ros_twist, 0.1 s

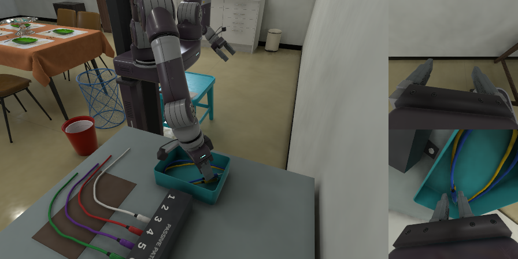R 401 -465 54, 28 15 -95, -75 65 -12, 24. L 208 463 100, 79 -4 -61, -14 -98 -11, 94. Base. Camera 552 -912 559, -31 74 -59, 92 39 0

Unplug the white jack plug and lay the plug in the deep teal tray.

right_twist: {linear: {x: -0.053, y: -0.085, z: 0.148}, angular: {x: -0.15, y: 0.02, z: -0.53}}
right_gripper: {position: 0.024}
left_twist: {linear: {x: 0.000, y: 0.000, z: 0.000}, angular: {x: 0.00, y: 0.00, z: 0.00}}
left_gripper: {position: 0.094}
cmd_vel: {linear: {x: 0.000, y: 0.000}, angular: {z: 0.00}}
